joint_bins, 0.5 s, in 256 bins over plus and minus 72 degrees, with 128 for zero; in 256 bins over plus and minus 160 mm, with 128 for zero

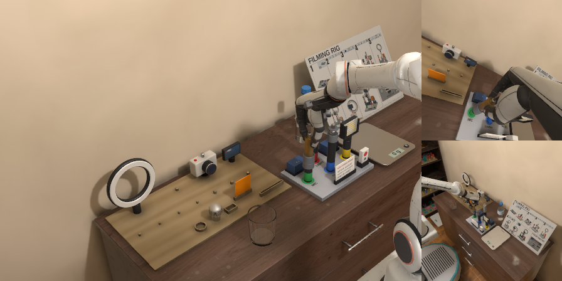R joints 24 -5 121 5 31 -27, 556 -171 976, 0 0 -100, 97 -25 0, 8, tips 22 46 176, 22 87 178, 10 64 89, -15 60 80, -31 60 72. Torso joints 442. Base. Camera -320 829 1862, 67 -49 -55, -62 -78 -7

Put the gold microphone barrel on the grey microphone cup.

128 130 130 131 124 127 0 128 128 128 128 128 128 128 128 128 128 128 128 128 128 128 128 128 128 128
